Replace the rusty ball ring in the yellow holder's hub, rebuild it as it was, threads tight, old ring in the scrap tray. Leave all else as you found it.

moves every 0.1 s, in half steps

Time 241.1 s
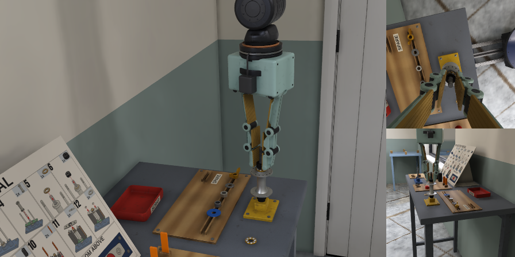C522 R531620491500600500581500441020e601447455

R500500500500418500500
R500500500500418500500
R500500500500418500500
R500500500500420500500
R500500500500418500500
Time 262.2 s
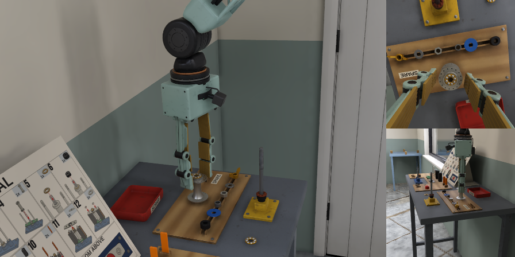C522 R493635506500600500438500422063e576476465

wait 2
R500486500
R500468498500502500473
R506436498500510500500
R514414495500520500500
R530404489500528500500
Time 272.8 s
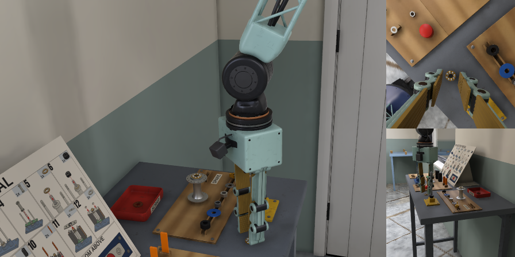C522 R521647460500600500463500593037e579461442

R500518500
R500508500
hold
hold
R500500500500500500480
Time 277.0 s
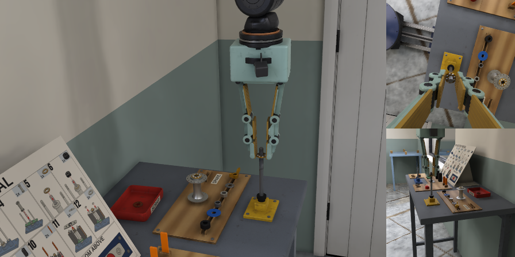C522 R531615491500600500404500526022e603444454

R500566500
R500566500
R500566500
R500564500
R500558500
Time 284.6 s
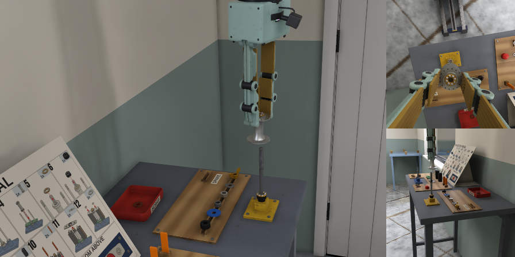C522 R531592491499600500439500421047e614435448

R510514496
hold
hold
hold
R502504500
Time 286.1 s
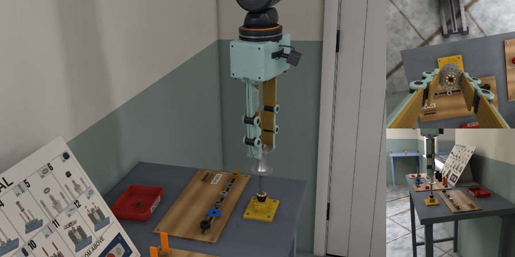C522 R531612491500600500439500421047e605443453

R500532500
R500546500
R500552500
R500546500
R500532500
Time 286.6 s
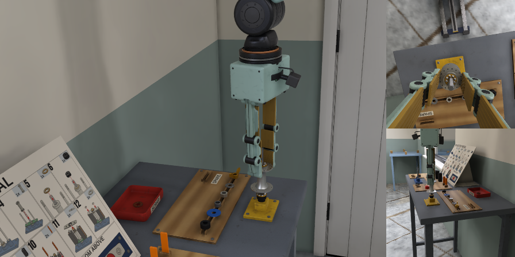C522 R531623491500600500439500421047e599448456

R500520500
R500512500
hold
hold
R500502498500500500516
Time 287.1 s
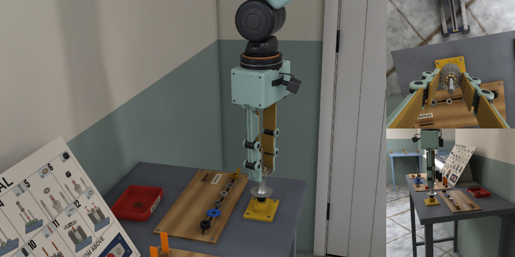C522 R531625491500600500439500421047e598450457

hold
hold
hold
hold
hold
R500482502
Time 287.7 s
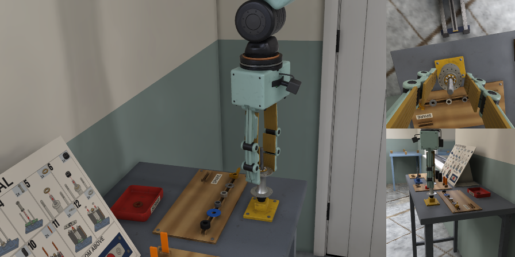C522 R531626491500600500439500421063e598450457

R500462502500500500471
R502432500
R498414498
R492412494
R480430489
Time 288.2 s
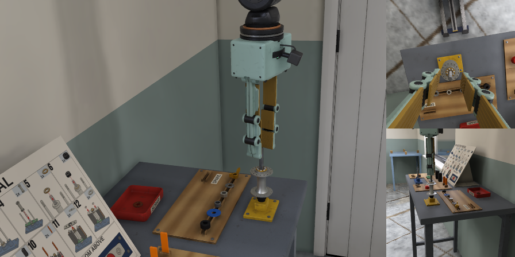C522 R531608491499600500439500421040e606441452

R449464472
R420492455
R406524447
R408544449
R418564453
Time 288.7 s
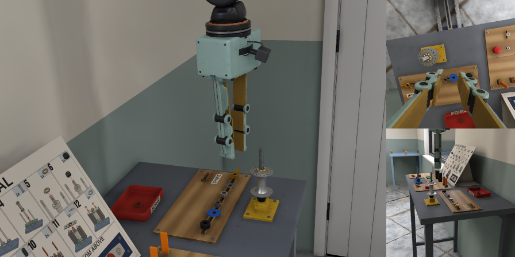C522 R512607480501600500439501421034e596447446

R426580459
R441594468
R455602474
R469600483
R484590491
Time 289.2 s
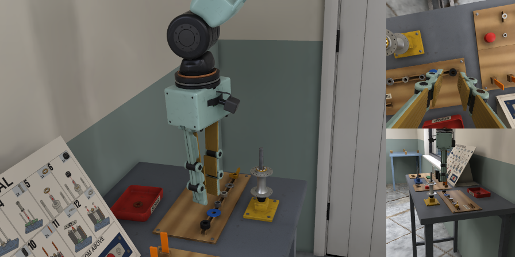C522 R499628473502600500439501421034e578464445

R492568496
R498544498
R502520498
R502508500
hold
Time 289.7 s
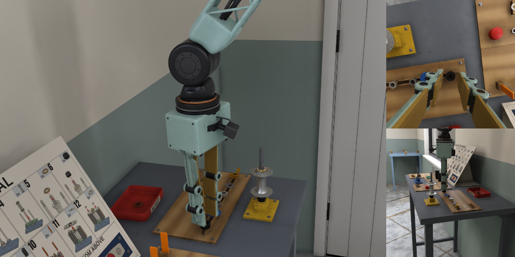C522 R497641472500600500439500421034e573470446

hold
R500514500
R500526500
R500528500
R498516500
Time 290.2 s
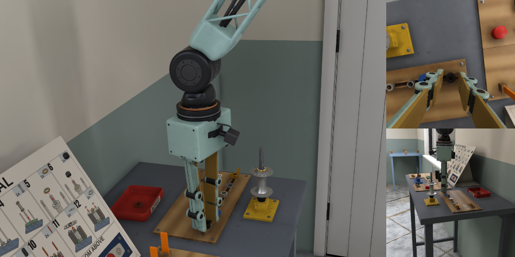C522 R497645472500600500439500421034e572472447

R500506500
hold
hold
R500500500500500500477
hold
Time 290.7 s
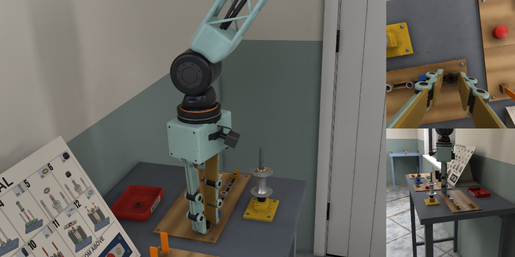C522 R497645472500600500439500421034e571472447

hold
hold
hold
hold
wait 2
R500486500
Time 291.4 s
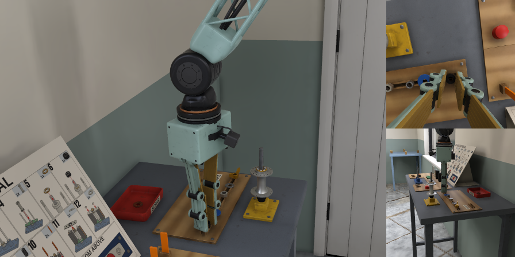C522 R497645472500600500439500421020e571472447

R500468500
R504438502
R506416504
R516402509
R525402515
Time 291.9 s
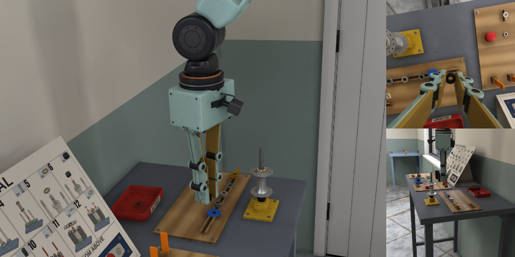C522 R500626473499600500439500421020e580462445

R537406521
R549412526
R561424534
R570436541
R580452545
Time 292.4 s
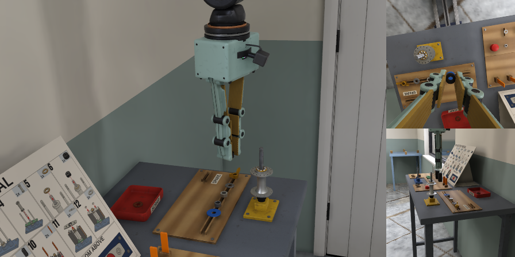C522 R512607480498600500439499421020e597446446

R584466549
R578488545
R567504540
R545518526
R522520513
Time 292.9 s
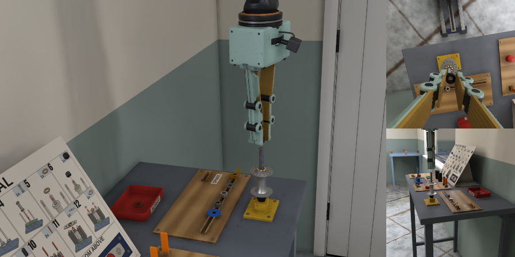C522 R531604491499600499439499421020e608440451

R508514504
hold
hold
hold
R500506500
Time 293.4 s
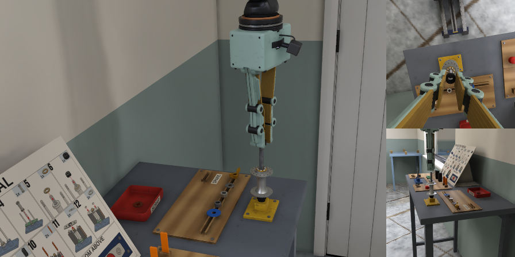C522 R531606491500600500439500421020e608440451

R500512500
R500516500
R500516500
R500528500
R500542500
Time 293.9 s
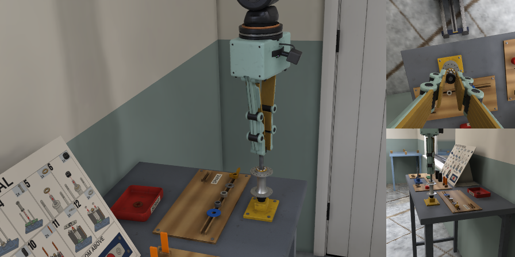C522 R531610491500600500439500421020e605442453

R500548500
R500542500
R500528500
R500516500
hold
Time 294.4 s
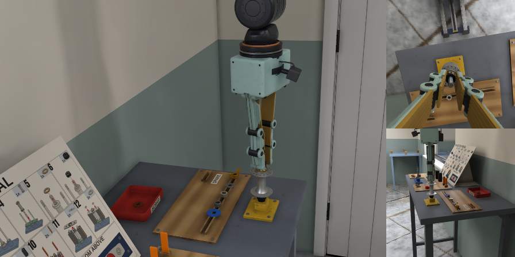C522 R531619491500600500439500421020e601446455

hold
R500504500500534500500
R500504500500568500500
R500504500500582500500
R500504500500582500500
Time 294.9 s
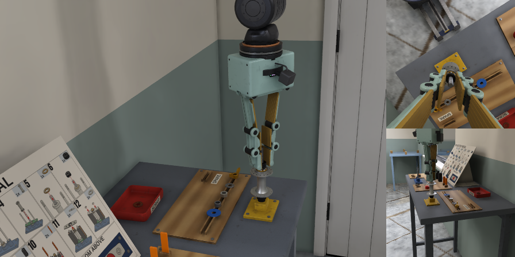C522 R531619491500600500414500450020e601446455

R500504500500584500500
R500504500500584500500
R500504500500584500500
R498504500500584500500
R500504500500584500500
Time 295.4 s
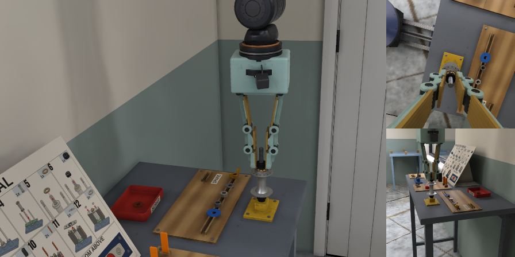C522 R531619491500600500405500530020e601447455

R500504500500584500500
R500504500500584500500
R500504500500584500500
R500504500500584500500
R500504500500584500500
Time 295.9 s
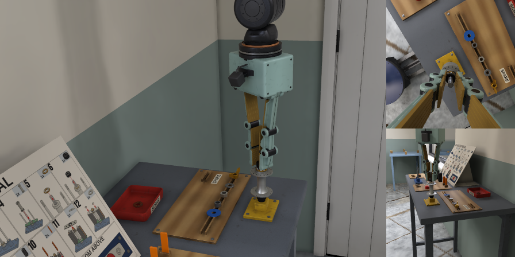C522 R531619491500600500452500588020e601447455

R500504500500582500500
R500504500500582502500
R500504500500584500500
R500504500500584500500
R500504500500584500500
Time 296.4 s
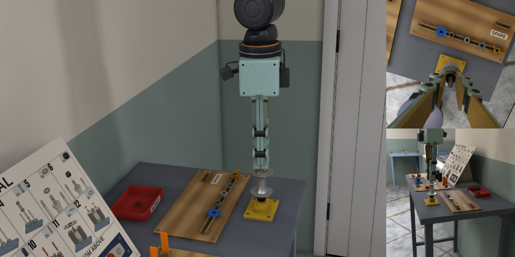C522 R531619491500600500526500597020e601447455

R500504500500584502500
R500504502500584500500
R500504502498584500500
R500504500498582500500
R500504500500582500500
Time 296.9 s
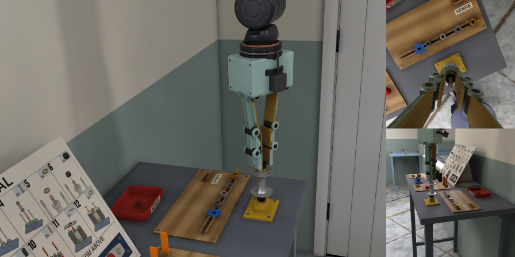C522 R531619491500600500585500553020e601447455

R500504500500584500500
R500502500500584500500
R500502500500584500500
R500502500500584500500
R500502500500584500500
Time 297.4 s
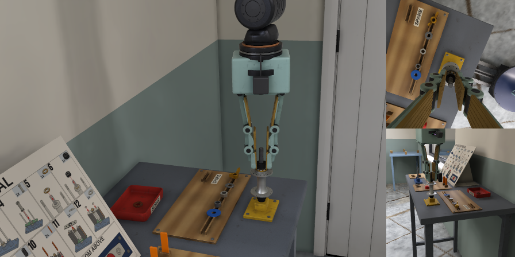C522 R531619491500600500598500479020e601447455

R500504500500582500500
R500504500500582500500
R500502500500582502500
R500502500500582500500
R500502500500584500500
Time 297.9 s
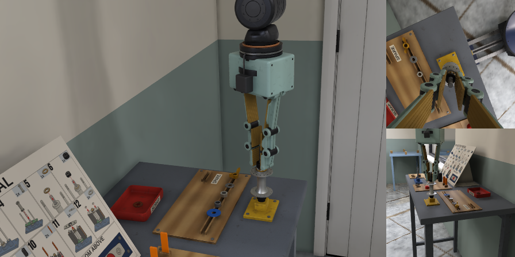C522 R531620491500600500556500417020e601447455

R500502500500584500500
R500502500500582502500
R500502500500582500500
R500502500500582500500
R500502500500576500500
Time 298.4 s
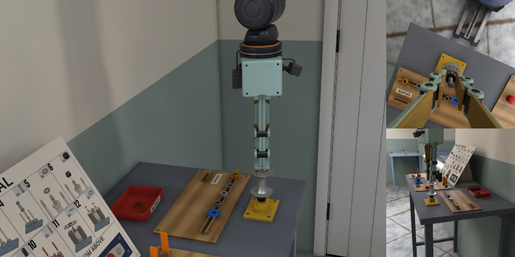C522 R531620491500600500484500401020e601447455

R500502500500548500500
R500502500500518500500
hold
hold
R500502500500500500513
hold
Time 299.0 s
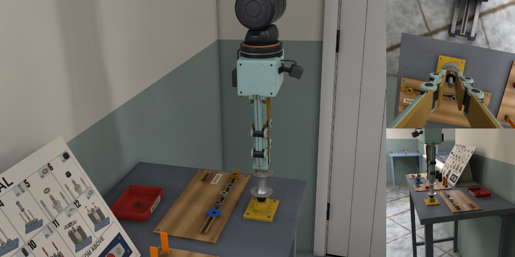C522 R531620491500600500469500405020e601447455

hold
hold
R500500500500492500500
R500500500500466500500
R500500500500436500500
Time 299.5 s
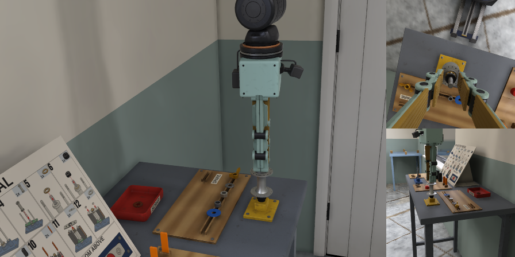C522 R531620491500600500479500402034e601447455

R500500500500420500500
R500500500500418500500
R500500500500418500500
R500500500500418500500
R500500500500418500500
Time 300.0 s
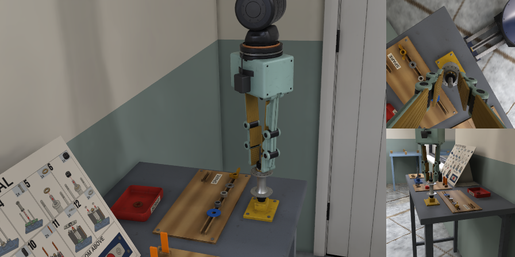C522 R531620491500600500557500418034e601447455

R500500500500418500500
R500500500500418500500
R500500500500418500500
R500500500500418500500
R500500500500418500500
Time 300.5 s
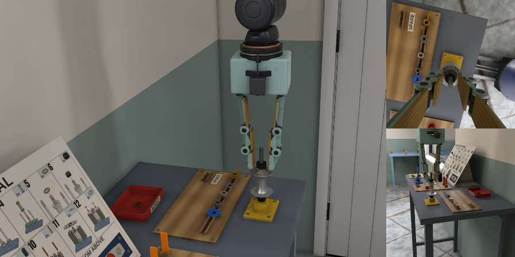C522 R531620491500600500598500480034e601447455

R500498500500418500500
R500498500500418500500
R500500500500418500500
R500502500500418500500
R500500500500420500500
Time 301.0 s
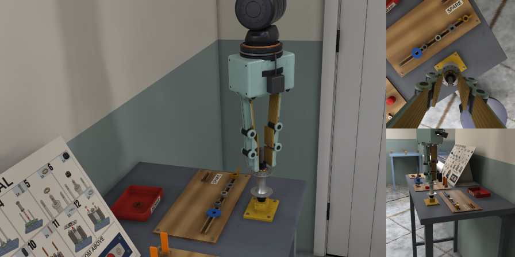C522 R531620491500600500589500546034e601447455

R500500500500420500500
R500500500500418500500
R500500500500418500500
R500498500500418500500
R500500500500418500500
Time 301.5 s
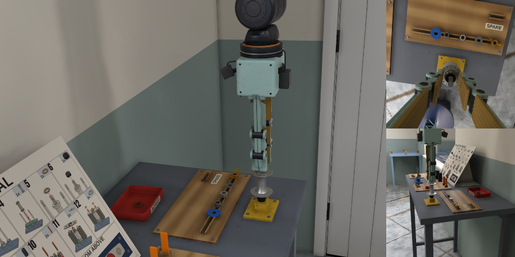C522 R531620491500600500526500597034e601447455

R500500500500418500500
R500500500500418500500
R500500500500418500500
R498500500500420500500
R498500500500420500500
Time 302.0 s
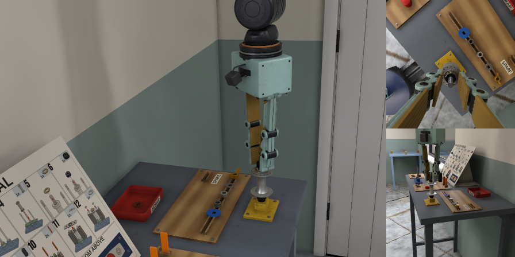C522 R531620491500600500453500588034e601447455

R500500500500418500500
R502500500500418500500
R500500500500418500500
R500500500500418500500
R500500500500418500500
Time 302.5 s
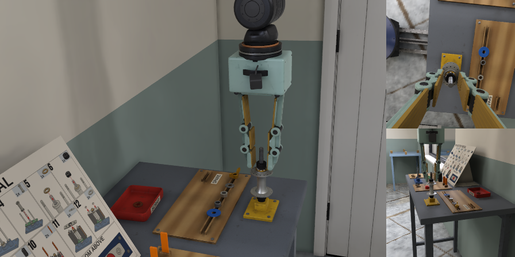C522 R531620491500600500408500539034e600447455

R500500500500418500500
R500500500500418502500
R500500500500420502500
R500498500500420500500
R500498500500438500500
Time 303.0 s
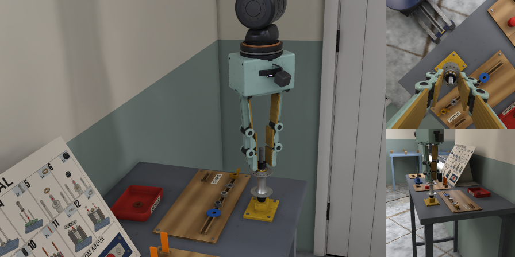C522 R531619491500600500408500460034e601446455

hold
R500500500500494500500
R500500500500500500478
hold
hold
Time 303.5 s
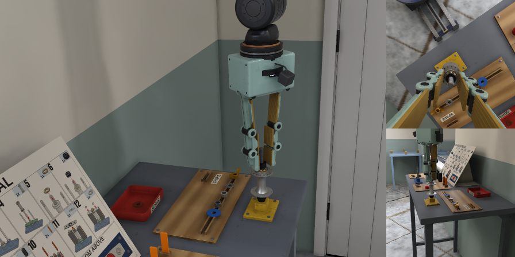C522 R531619491500600500411500454026e601446455

hold
hold
hold
hold
R500500500500522500500
R500500500500554500500
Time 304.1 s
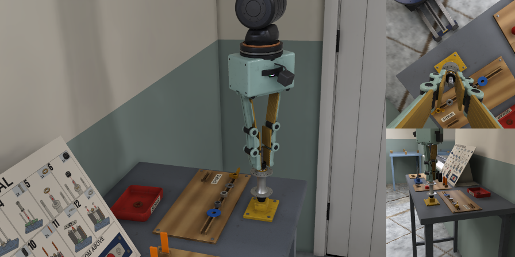C522 R531619491500600500409500459020e601446455

R500500500500576500500
R500500500500582500500
R500500500500582500500
R500500500500580500500
R500500500500582500500
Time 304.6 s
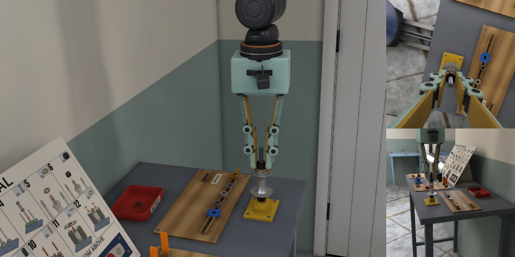C522 R531619491500600500405500530020e601446455

R500500500500582500500
R500500500500582500500
R500500500500582500500
R500500500500582500500
R500500500500582500500
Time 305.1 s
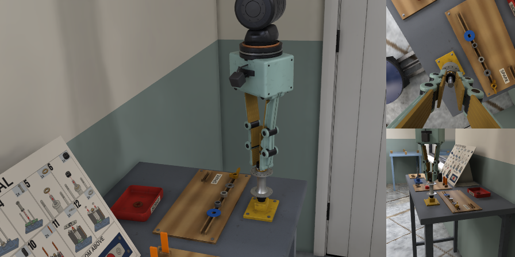C522 R531620491500600500451500587020e601447455

R500500500498580500500
R500500500498582500500
R500500500500582500500
R500500500500582500500
R500500500500582500500
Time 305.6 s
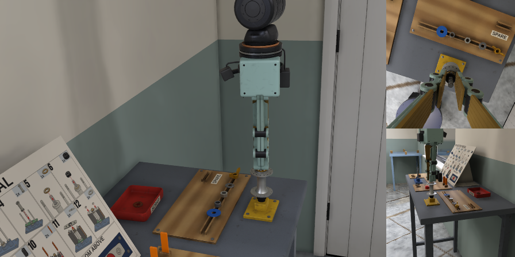C522 R531620491500600500524500597020e601447455

R500500500500582500500
R500500500500582500500
R500500500500580500500
R500500500500580500500
R500500500500582500500
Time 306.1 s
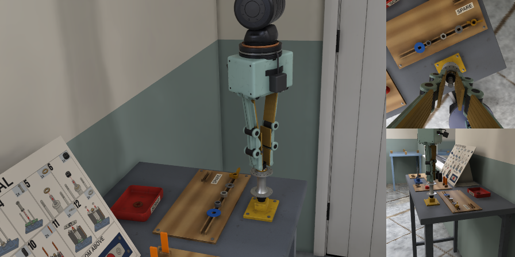C522 R531620491500600500584500555020e601447455

R500500500500582500500
R500500500500582500500
R500500500500582500500
R500500500500582500500
R500500500500580500500
